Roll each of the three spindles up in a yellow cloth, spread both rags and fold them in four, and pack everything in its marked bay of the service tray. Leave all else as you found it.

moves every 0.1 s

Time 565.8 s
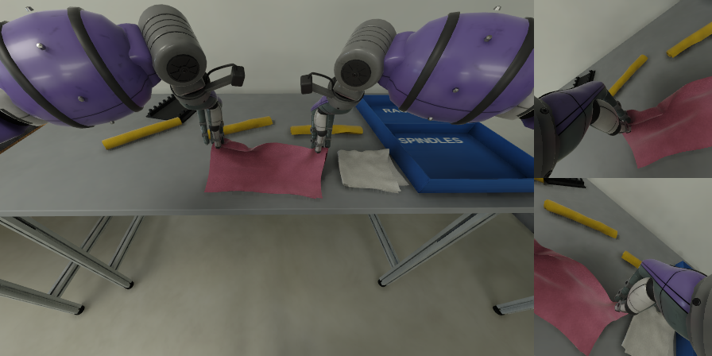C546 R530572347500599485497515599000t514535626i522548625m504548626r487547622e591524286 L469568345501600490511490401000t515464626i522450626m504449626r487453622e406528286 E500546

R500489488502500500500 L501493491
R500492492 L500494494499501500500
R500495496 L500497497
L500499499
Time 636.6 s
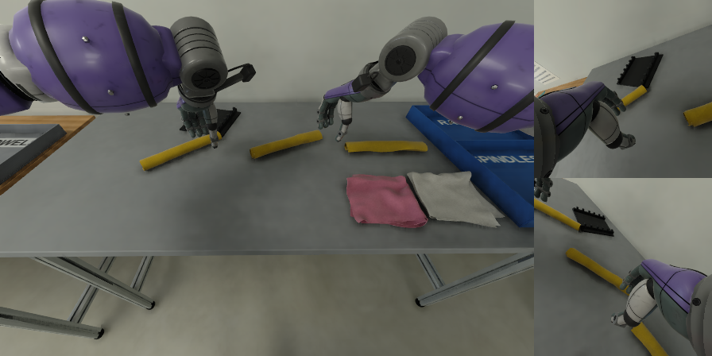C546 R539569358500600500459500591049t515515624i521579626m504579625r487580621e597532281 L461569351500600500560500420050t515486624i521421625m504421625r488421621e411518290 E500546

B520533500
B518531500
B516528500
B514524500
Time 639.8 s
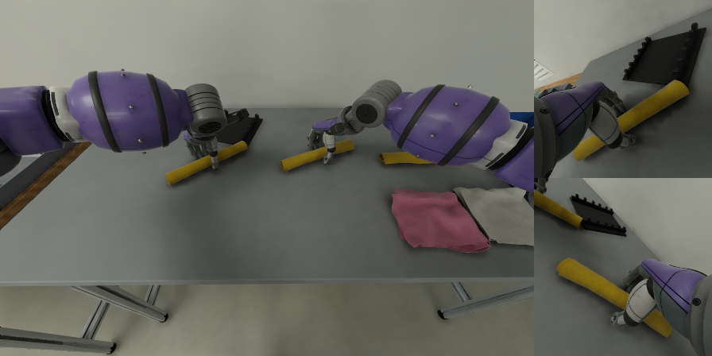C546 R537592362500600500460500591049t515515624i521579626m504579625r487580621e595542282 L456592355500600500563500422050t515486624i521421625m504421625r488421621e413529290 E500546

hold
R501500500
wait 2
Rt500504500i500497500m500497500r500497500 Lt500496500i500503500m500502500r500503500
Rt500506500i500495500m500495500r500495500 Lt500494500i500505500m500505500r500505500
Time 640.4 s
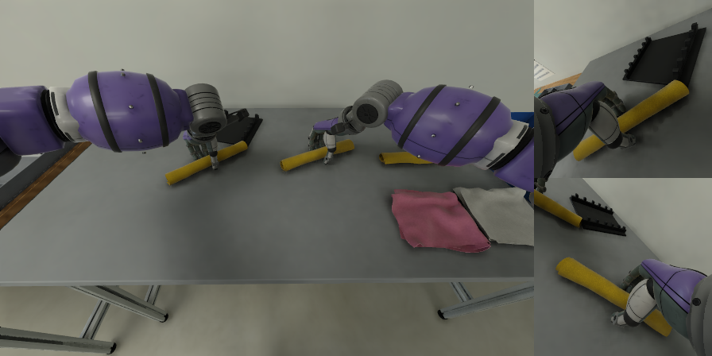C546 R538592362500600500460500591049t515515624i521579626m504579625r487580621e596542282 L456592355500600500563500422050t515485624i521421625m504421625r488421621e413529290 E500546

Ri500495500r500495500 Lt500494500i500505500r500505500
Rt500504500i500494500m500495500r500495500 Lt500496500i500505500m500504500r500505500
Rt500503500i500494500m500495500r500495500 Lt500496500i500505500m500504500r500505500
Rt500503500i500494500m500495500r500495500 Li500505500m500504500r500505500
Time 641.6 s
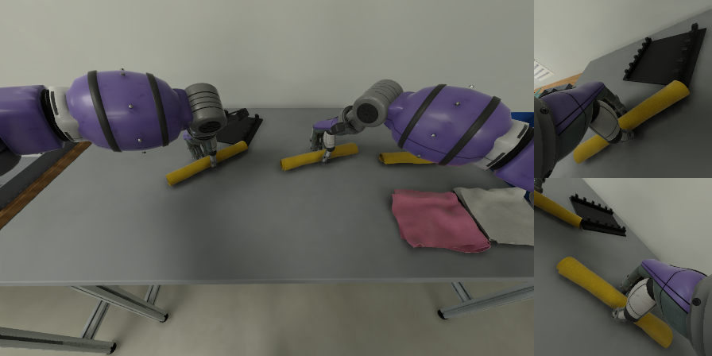C546 R538592362500600500460500591025t515523625i521564626m503563626r487562622e596542282 L456591355500600500563500422026t516477625i521435626m504436626r487437622e413529290 E500546

Rm501493499r500494500 Lr500507499
Rm501493499r500494499 Lt499497499m500506499r500507499
Rm501493499r501493499 Lm500507499r500507499
Rt500516497i499492498m500495498r501497499 Lm500507499r501507499
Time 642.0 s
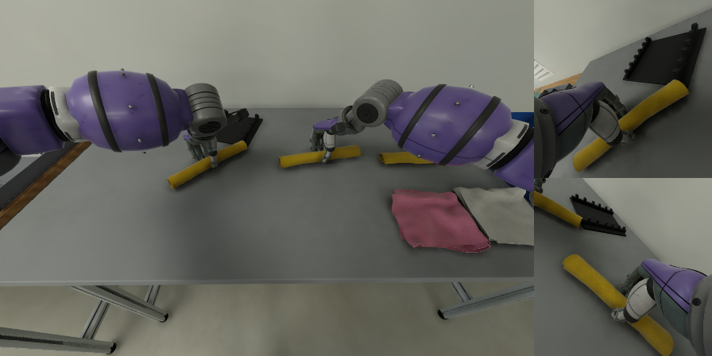C546 R538592362500600500460500591025t516521625i521564626m504559627r487557622e596542282 L456591355500600500562500422026t516480625i521437626m504440626r487442622e413529290 E500546

Rt501527493i499486496m500493496r501498499 Lm500502499r501503499
Rt501536488i499482494m500490495r500498499 Lt499484497i500507498m500504498
Ri499482493m501490495 Lt500474493i499513496m501507496
Lt501467490i499516494m501509496
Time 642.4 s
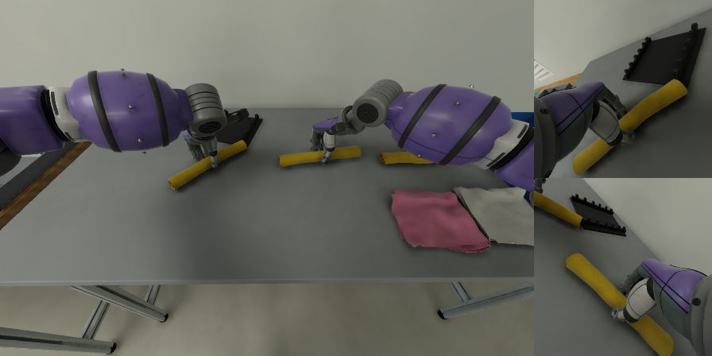C546 R538592362500600500460500591023t517523625i520563626m503560626r487557622e596542282 L456591355500600500562500422024t517479625i521438625m504441626r487443622e413529290 E500546

Rt501535488i500481493m501489495r501495498
Lt501468490i499517494m500510496
Lr500504499
Lt501467490i500518494m501511496
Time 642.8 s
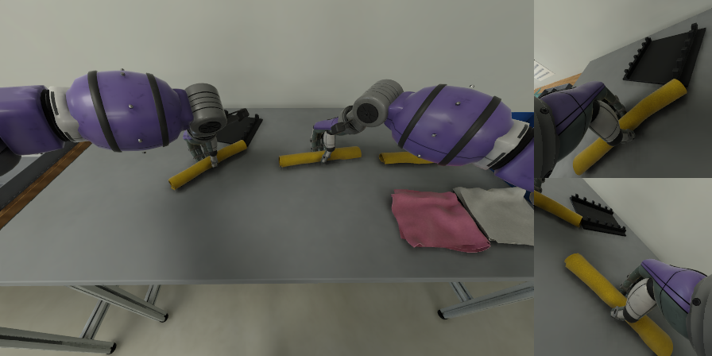C546 R538592362500600500460500591023t518522625i522562626m503559626r487556622e596542282 L456591355500600500562500422023t517478625i520438626m503441626r487443622e413529290 E500546

Lt501467489r500505499
Rt500536488 Li500519493m501512495r501506497
Lt500473493i499515495m500510496r501506498
Lt500471492i498516495m500511496
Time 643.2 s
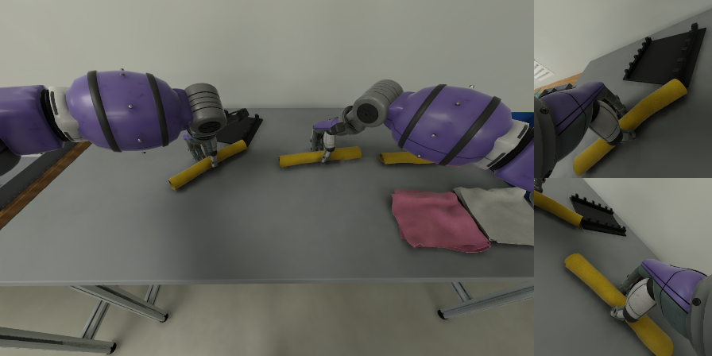C546 R538592362500600500460500591023t519522625i522562626m503559626r488556622e596542282 L456591355500600500562500422023t518478625i522438626m504441626r487444622e413529290 E500546

Ri498482493 Li498517494r501505498
Lt500469490r501505498
Ri499481493 Lt500466489i499519493m501512495r501505498
Rm501489495 Lt500464488i500520493
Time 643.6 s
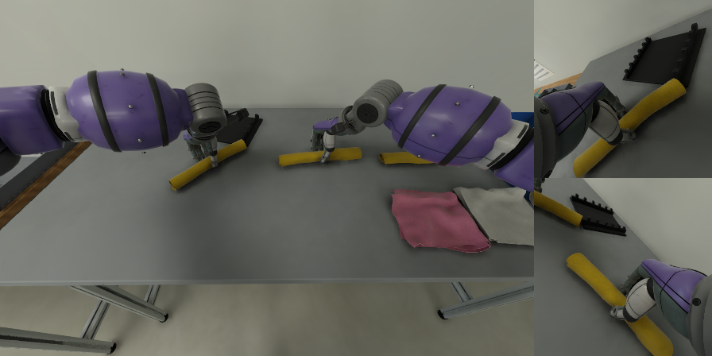C546 R538592362500600500460500591022t519523625i520562626m503559626r488556622e596542282 L456591355500600500562500422023t518478625i520438626m503442627r487444622e413529290 E500546

hold
hold
Lm501512494
hold
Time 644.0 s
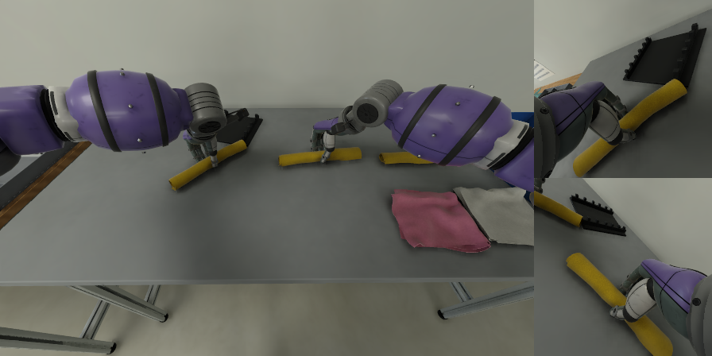C546 R538592362500600500460500591022t520523625i521562626m503559626r488556622e596542282 L456591355500600500563500422023t518479625i523439626m503442627r488445622e413529290 E500546

hold
hold
hold
hold
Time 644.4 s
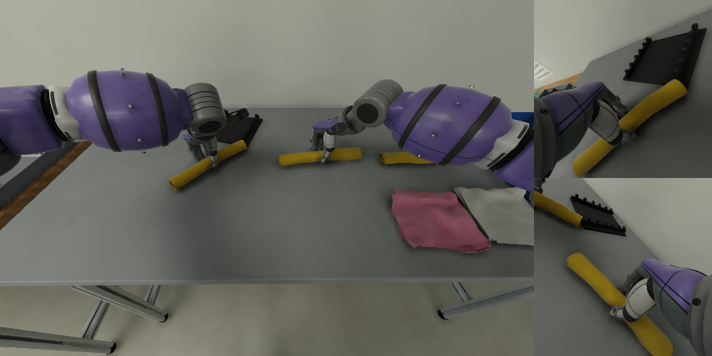C546 R538592362500600500460500591022t520523625i521562626m503559626r488555622e596542282 L456591355500600500563500422023t518479625i523439626m503442626r488445622e413529290 E500546

hold
hold
hold
hold
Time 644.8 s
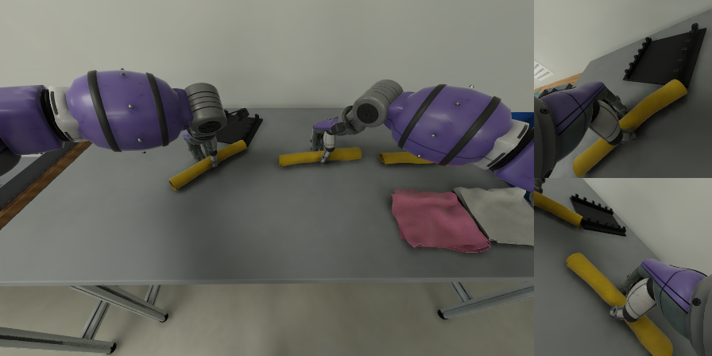C546 R538592362500600500460500591022t520523625i521562626m503559626r488555622e596542282 L456591355500600500563500422023t518479625i523439626m503442626r488445622e413529290 E500546

hold
Rt498532490i499483494m501490496
Rt498529491i499485495m501491497r500497499 Lt500463488
Rt498532490i499483494m501490496
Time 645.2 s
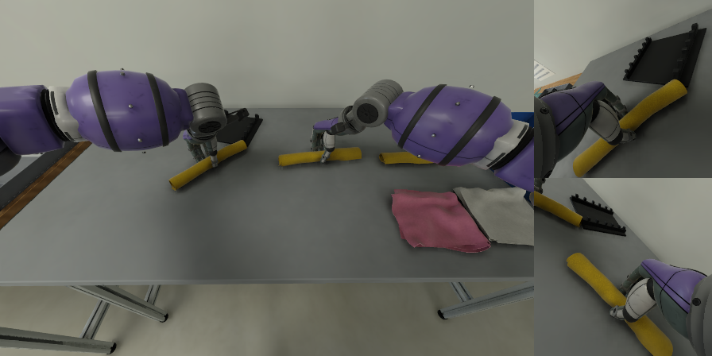C546 R538592362500600500460500591023t520523625i521562626m504559626r487556622e596542282 L456591355500600500563500422023t518479625i523439626m503442626r488445622e413529290 E500546

Rt499535488i499481493m501489495r500496498
Rt498532490i499483494m501490496 Lm501512495
Rt499535488i499481493m501489495
Rt499536487
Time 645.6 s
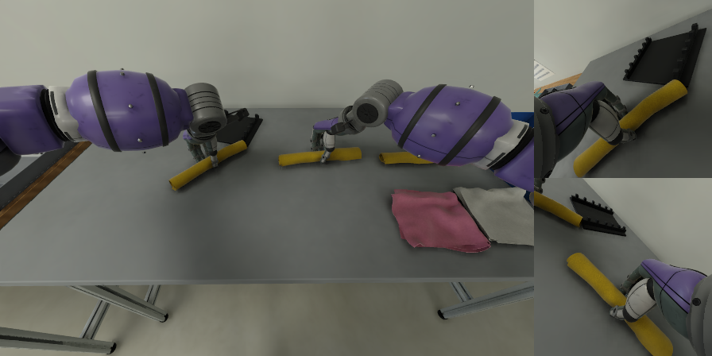C546 R538592362500600500460500591022t520523625i521562626m504559626r487555621e596542282 L456591355500600500563500422023t519479625i523439626m503442627r488445622e413529290 E500546

Li497520492
Rm500489495
L500501500
R500499500 L500499500
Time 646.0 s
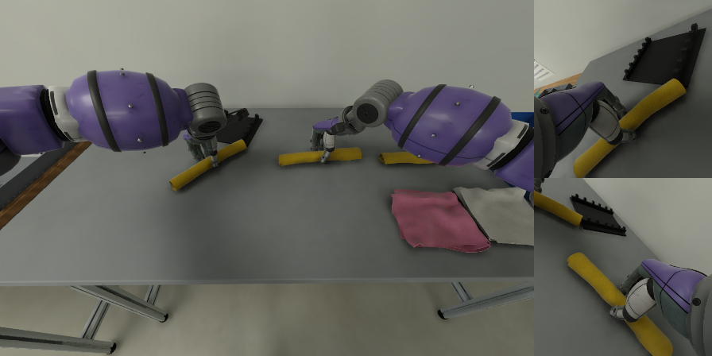C546 R538592362500600500460500591022t520523625i521562626m504559626r487555621e596542282 L456591355500600500562500422022t519478625i520439626m502442627r488445622e413528290 E500546

R500496500i499480493 L500497499
R500492499t499535488i499481493r501497499 L500493499m502513494
R500488499 L500489498r500505498
R499485498t498536487i499480492m501488495e502491500 L500486498
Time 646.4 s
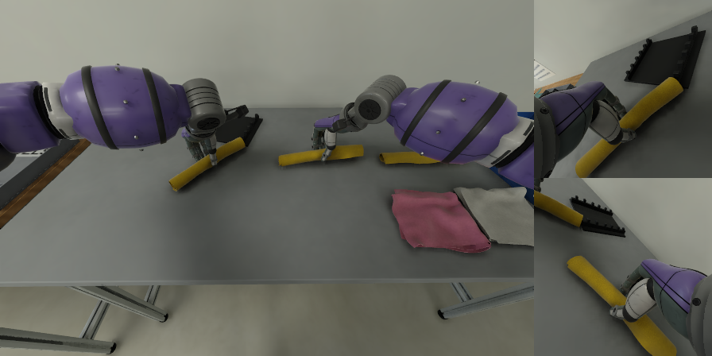C546 R538589361500600500460500591022t520523625i520563626m504558626r487555621e596541282 L456589354500600500562500422022t519478625i520439626m503442627r487446622e412528289 E500546

R499485498e502490500 L500485498
R499485498 L500484498
R500485498 L500485498r501505498
R500486499 L500487499
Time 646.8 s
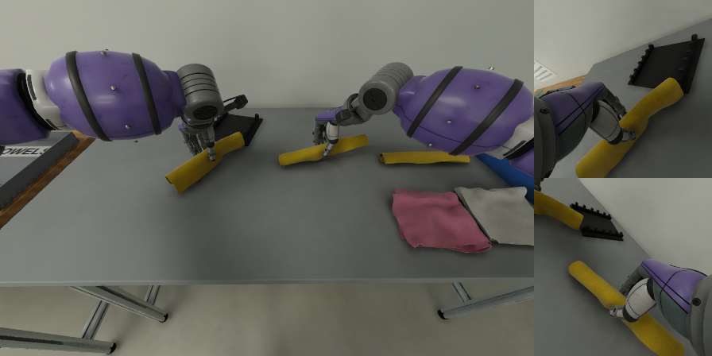C546 R538584360500600500460500591022t520523625i519563626m504558626r488554621e597538281 L456584353500600500562500422022t519478625i520439626m503442627r487446622e411525289 E500546

R500489499 L500490499
hold
Rr500498499 L500497499
Lt499463487
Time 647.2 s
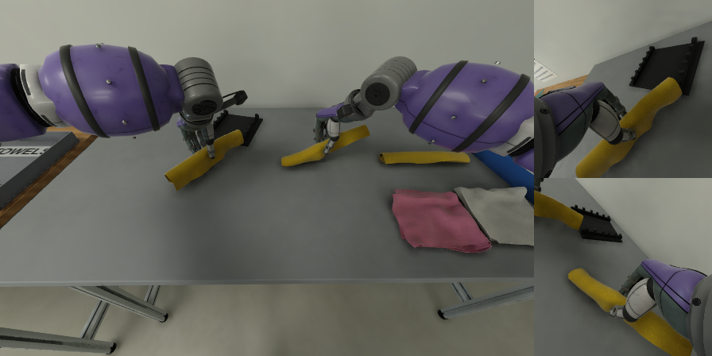C546 R538582360500600500460500591022t520523625i519563626m504558626r488554621e597537281 L456581353500600500563500422022t519478625i520439626m503443627r487447622e411524289 E500546

hold
hold
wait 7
R500501499
R500504498
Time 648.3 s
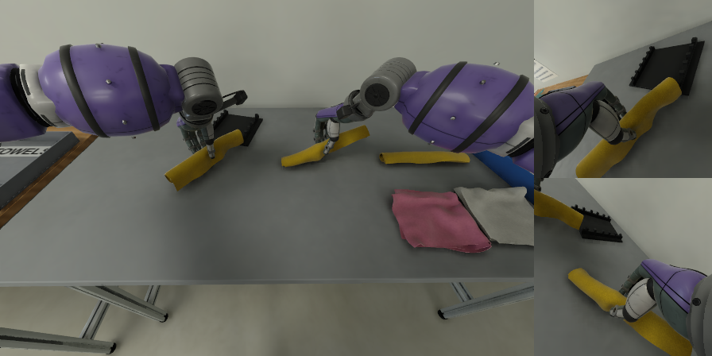C546 R538583360500600500460500591022t520523625i519563626m504558627r487554621e597537281 L456581353500600500563500422022t520478625i520439626m503443627r487447622e411524289 E500546

R500509498
R500513497
R500515497
R500513497
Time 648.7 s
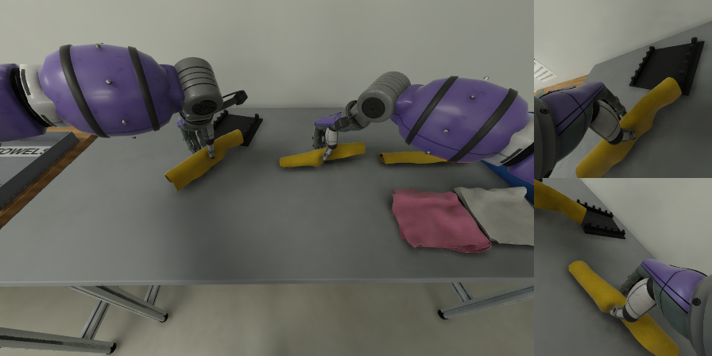C546 R538588360500600500460500591022t520523625i519563626m504559627r487555621e597540281 L456581353500600500563500422022t520478625i520439626m503443627r487447622e411524289 E500546

R500510498
R500507498
R500503499
Ri501480493
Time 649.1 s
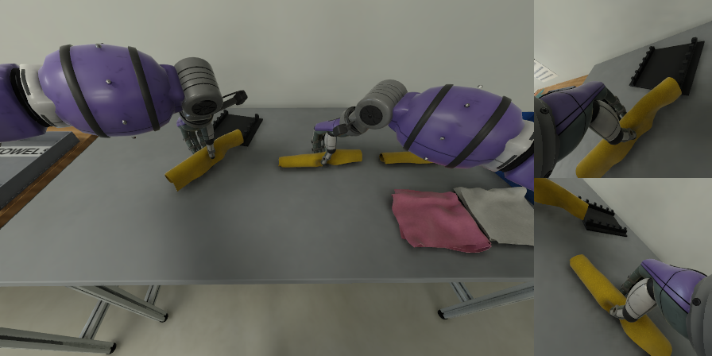C546 R538591359500600500460500591022t520523625i519562626m504559627r487555621e598541280 L456581353500600500563500422022t520478625i520439626m503443627r487447622e411524289 E500546

R500501500
hold
hold
Ri499480492
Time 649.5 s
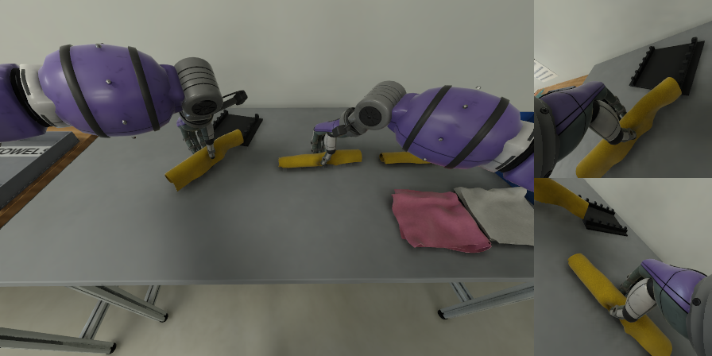C546 R538591359500600500460500591022t521523625i521562626m504559627r487555621e597542280 L456581353500600500563500422022t520478625i520439626m503443627r487447622e411524289 E500546

hold
R500499499t498535488i498480493m500489495r501498499
Rt497524493i499490496m500497497r500504500
Rt495507498i499504499m500510499r500510500
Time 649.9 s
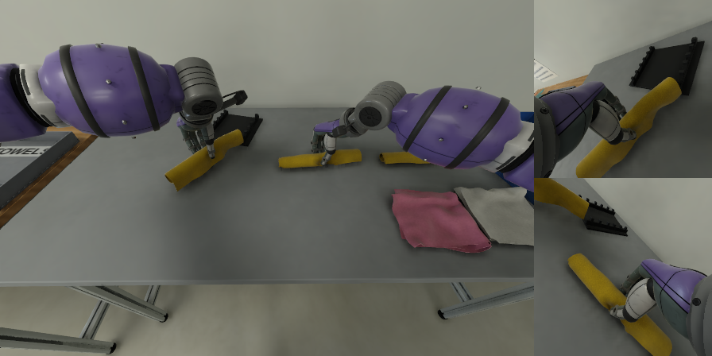C546 R538592359500600500460500591023t520524625i521564626m503560627r487558621e597542280 L456581353500600500563500422022t520478625i520439626m503443627r487447622e411524289 E500546

Rt495497499i500511499m501514499r500515500
Rt496494500i500510499m501514499r501513500
Rt497492500i500508499r500511500
Rt499496500i500503500m500503500r500506500
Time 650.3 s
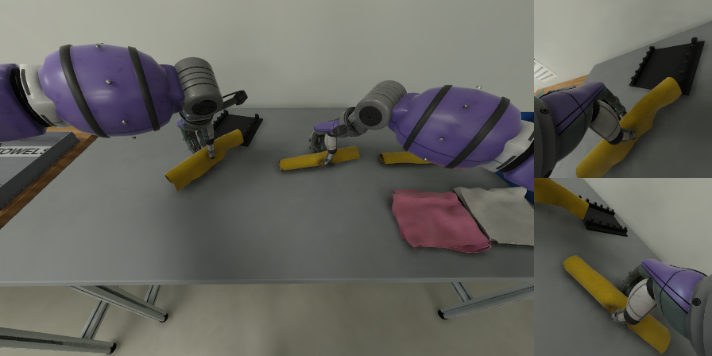C546 R538591359500600500460500591041t514519624i521575625m505576625r488574621e597541280 L456581353500600500563500422022t520478625i520439626m503443627r487447622e411524289 E500546

Rt500499500r500502500
Ri500499500
Rm500499500
Rt500501500
hold
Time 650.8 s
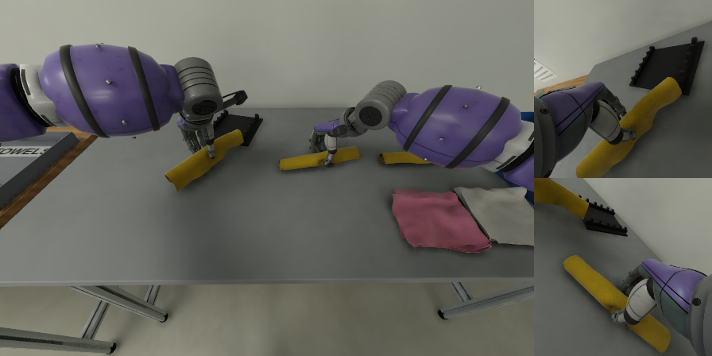C546 R538591359500600500460500591040t515519625i521574625m504575626r488575621e597541280 L456581353500600500563500422022t520478625i520439626m503443627r487447622e411524289 E500546

hold
R498500499500499500500
R495500499500498500500
R493501499500497500500
R494501499
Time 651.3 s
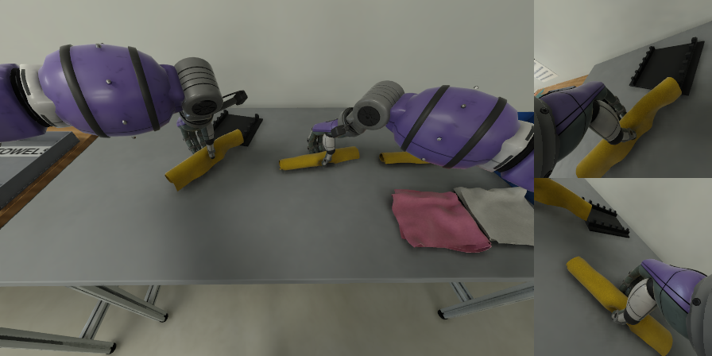C546 R536591359500600500458500591040t515519625i521574625m504575626r488575621e597542281 L456581353500600500563500422022t520478625i520439626m503443627r487447622e411524289 E500546

R497500499500499500500
hold
hold
R500500499t500503500i500498500m500497500r500498500
Rt500505500i500496500m500494500r500495500
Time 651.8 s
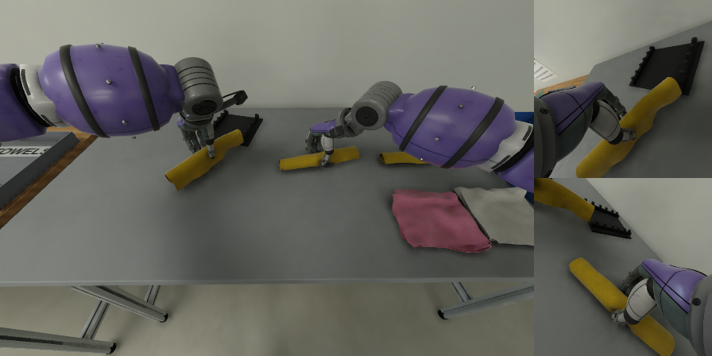C546 R535592358500600500456500590040t515519625i521574625m504574626r488575621e597542281 L456581353500600500563500422022t520478625i520439626m503443627r487447622e411524289 E500546

Rt500505500i500496500
R500500500t500505500i500496501m500494500r500495500
Rt500505500i500496501m500494500r500495500
Rt500505500i500495500m500494500
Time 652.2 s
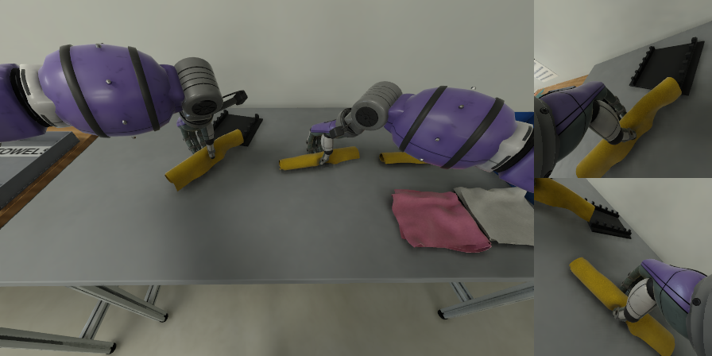C546 R535592358500600500457500590029t515525625i521570626m504567626r488569621e597542281 L456581353500600500563500422022t520478625i520439626m503443627r487447622e411524289 E500546

Rt500506500i500493500m500494500r500496500
Rt500507499i500493499m500494499r500496500
Rt500503499i500492499m500493499r500496500
Ri500495499m500493499r500495500
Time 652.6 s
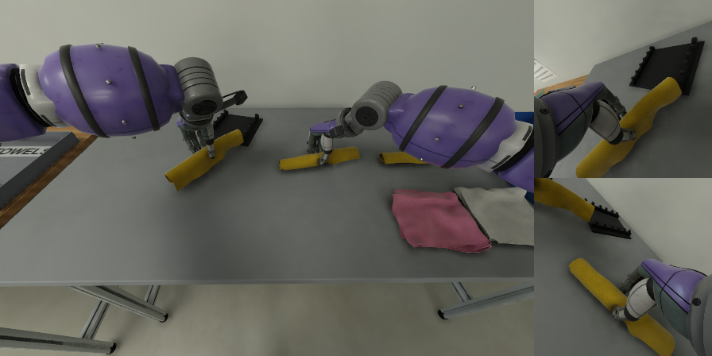C546 R535591358500600500457500590025t515524625i521566626m504563626r488563621e597542281 L456581353500600500563500422022t520478625i520439626m503443627r487447622e411524289 E500546

Rt501518496i500490497m500495498r500493500
Rt503532490i499484494m500492496
Rt504542483i499478491m500489494
hold
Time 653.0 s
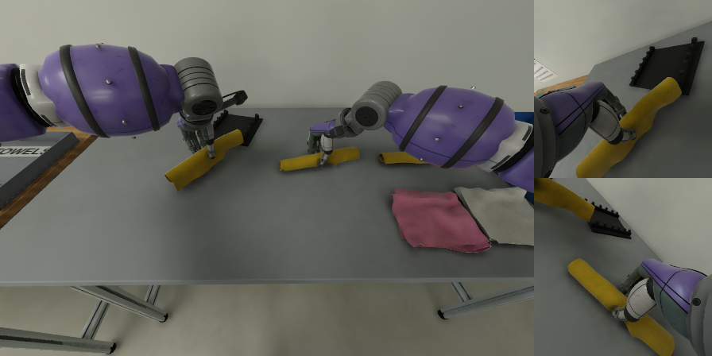C546 R535591358500600500456500590024t515524625i521564626m504562626r488559622e597542281 L456581353500600500563500422022t520478625i520439626m503443627r487447622e411524289 E500546

Rm501489495r501494497
hold
Rt504541483i500477491m501488495
Rr500495498
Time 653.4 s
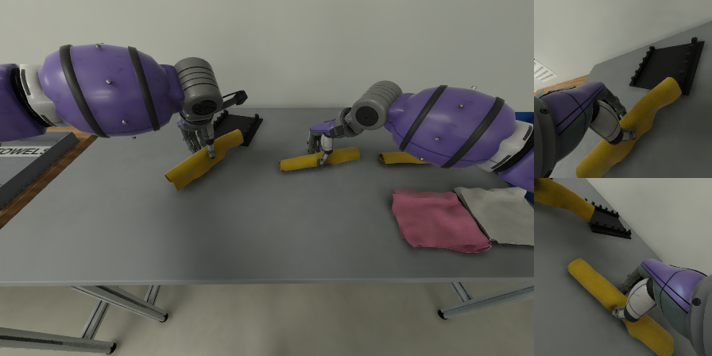C546 R535591358500600500456500590023t516524625i521564626m504562626r488559622e597542281 L456581353500600500563500422022t520478625i520439626m503443627r487447622e411524289 E500546

hold
Rt503542483i497477491
hold
hold
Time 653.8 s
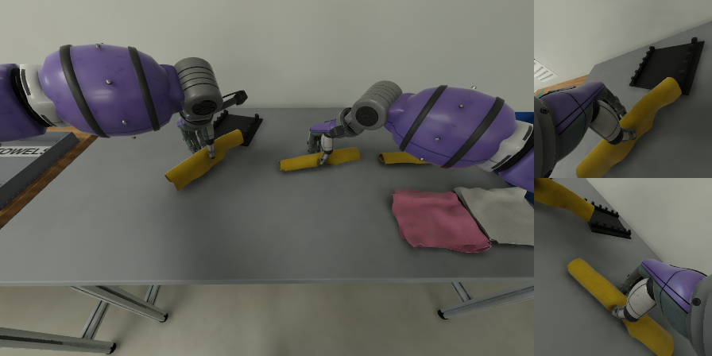C546 R535591358500600500457500590023t516524625i521564626m504561626r487559621e597542281 L456581353500600500563500422022t520478625i520439626m503443627r487447622e411524289 E500546

Ri500476491
hold
R500500500
R500498500m501488495
R500495500
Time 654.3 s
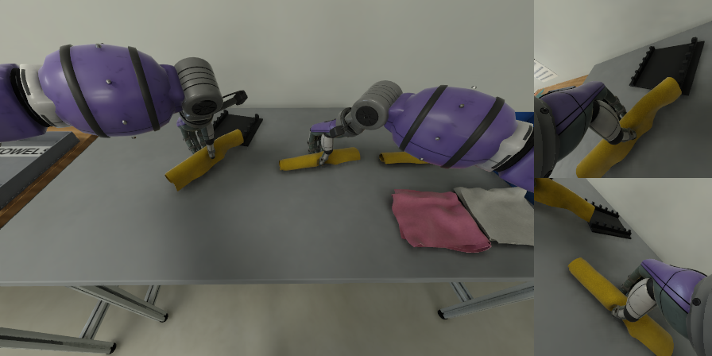C546 R535591358500600500456500590023t516524625i519564626m503561626r487558621e597542281 L456581353500600500563500422022t520478625i520439626m503443627r487447622e411524289 E500546

R500491499
R500486499
R499484499
R499483499
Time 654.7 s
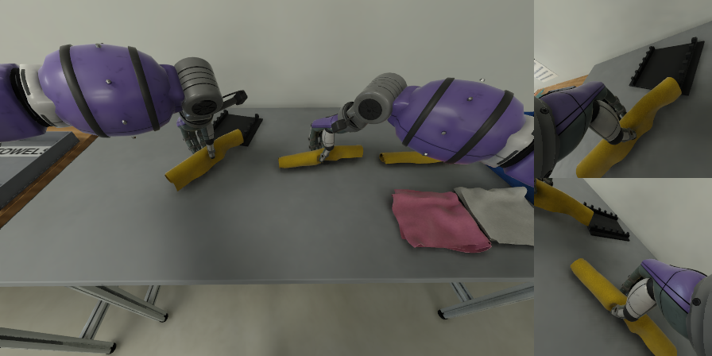C546 R535587358500600500457500590023t518525625i519565626m504561626r487557621e597540281 L456581353500600500563500422022t520478625i520439626m503443627r487447622e411524289 E500546

R500485499e501492500
R500486499e501491500
R500489499
R500492499
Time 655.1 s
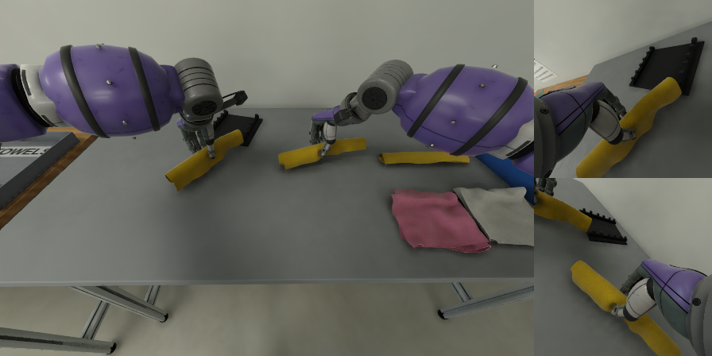C546 R535583358500600500456500590023t518525625i519565626m504561626r487557621e597538281 L456582353500600500563500422022t520478625i520439626m503443627r487447622e411524289 E500546

hold
hold
hold
hold
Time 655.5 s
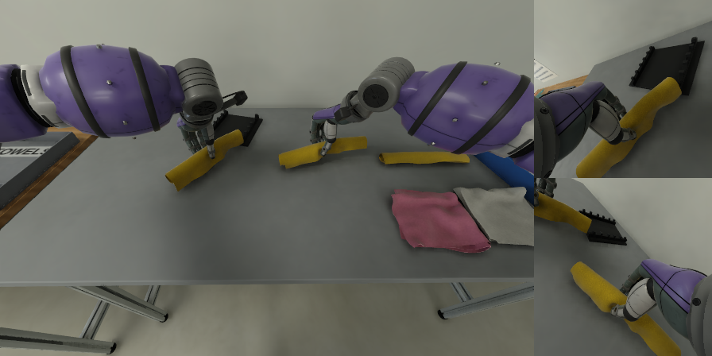C546 R535582358500600500456500590023t518525625i519565626m504561626r487557621e597537281 L456582353500600500563500422022t520478625i520439626m503443627r487447622e411524289 E500546

hold
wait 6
R500494500 L500494498500502500500
R501489500500501500500 L500489497500505500500
R501482500500503500500 L500483496500509500500
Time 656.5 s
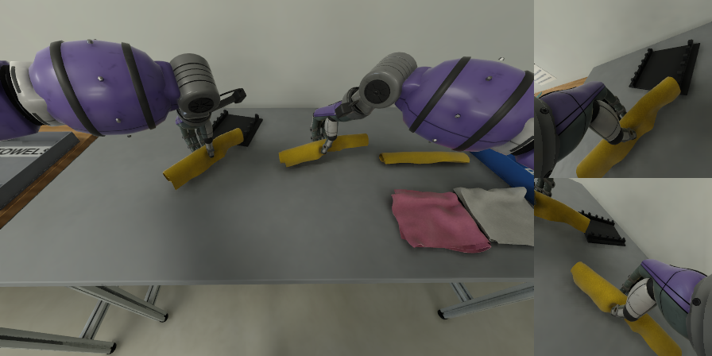C546 R535579358500600500457500590023t519525625i519565626m504561626r487557621e597537281 L456579353500600500559500419022t520478625i520439626m503443627r487447622e410523288 E500546

R501479500500504500500 L500480495500512500500
R501479500500504500500 L500478495500513500500e488489491
R501481500500503500500e500493500 L500481494500513500500e489489491
R501485500500503500500e499493502 L500485494500512500500
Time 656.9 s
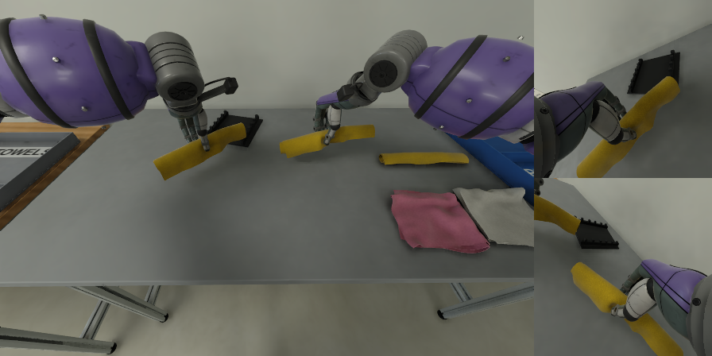C546 R536572358500600500462500593023t519525625i519565626m504561626r487557621e597533282 L456572351500600500543500410022t520478625i520439626m503443627r487447622e405520284 E500546

R501490500e500496500 L500490493499513500500i500521492
R501491500500502501500e500496500 L500491494500513499500
R501494500500503501500e500497500 L500494494500513499500
R502498500e500499500 L500498493499513500500
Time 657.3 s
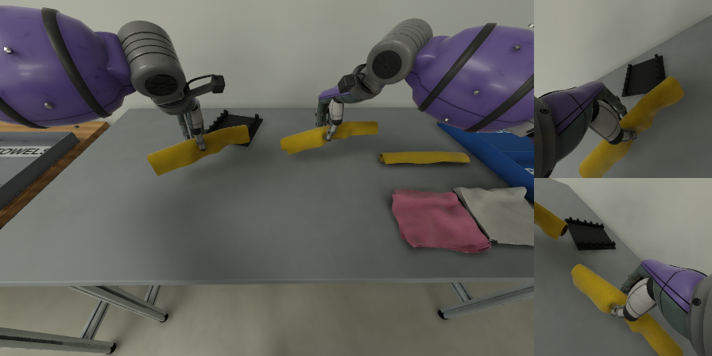C546 R536570358500600500465500594023t519525625i519565626m504561626r487557621e597532282 L456570348500600500527500404022t520478625i522439626m503443627r487447622e400519280 E500546

R501496500500502500500e500498500 L499495493500512500500
R501496500500502500500e500498500 L500496493500512500500
R501496499500502500500e500499500 L499496493500513500500
R501494500501502500500e500497500 L500495493500513500500
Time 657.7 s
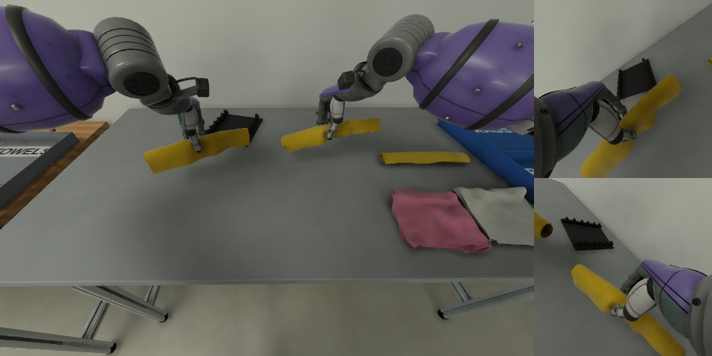C546 R537569359500600500468500595023t519525625i519565626m504561626r487557621e597531282 L456568345500600500506500400022t520478625i522439626m503443627r487447622e396520277 E500546

R501496500500503500500 L500496493500513500500
R501496500500503500500 L500496493500513500500
R501496500500502500500 L499496493500512500500
R501496499500502500500 L499496493500512500500
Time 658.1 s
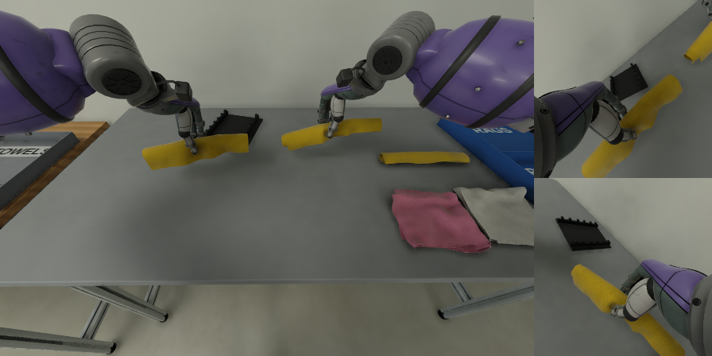C546 R537568359500600500472500596023t518525625i519565626m504561626r487557621e597531282 L456567343500600500488500401022t520478625i522439626m503443627r487447622e392520273 E500546

R502495499500502500500 L500496493499512500500
R501496500500502500500 L500496495499510500500
R501497500 L500497496500508500500
hold
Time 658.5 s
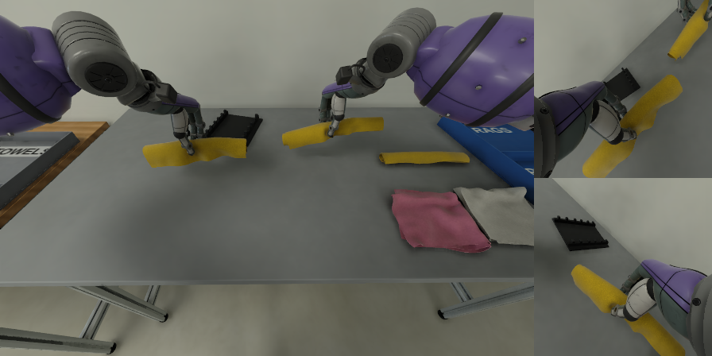C546 R538567359500600500474500597023t518525625i519565626m504561626r487557621e596530282 L456567341500600500474500403022t520478625i522439626m503443627r487447622e390521270 E500546

hold
hold
hold
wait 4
B500499500
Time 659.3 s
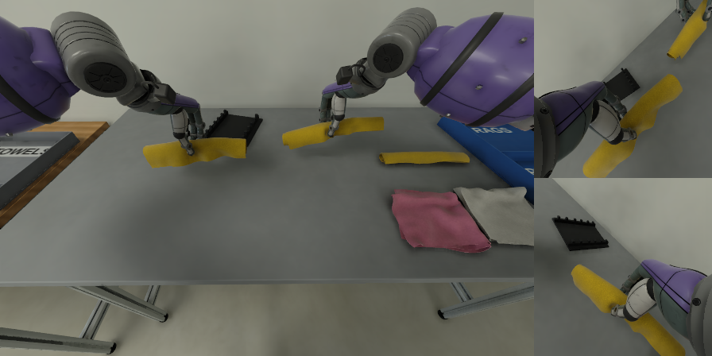C546 R538567359500600500474500597023t519525625i519565626m504561626r487557621e596530282 L456567341500600500474500403022t520478625i522439626m503443627r487447622e390521270 E500546

Rm501487495 B500497500
B499494500
B499492500
B499489500
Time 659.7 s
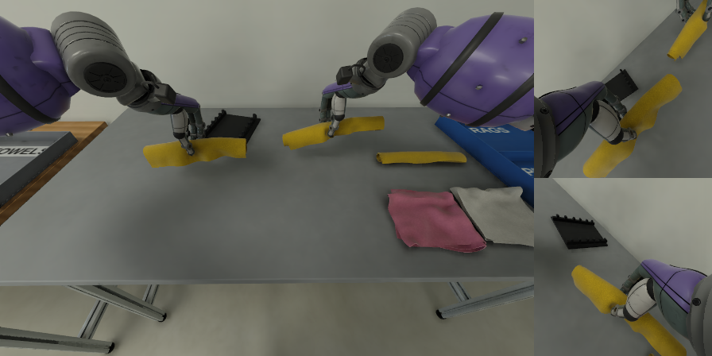C546 R538567359500600500474500597023t519525625i519565626m504561626r487557621e596530282 L456567341500600500474500403022t520478625i522439626m503443627r487447622e389521270 E500546

Rt501542482 B499487500
B498485500
B498483500
B498481500
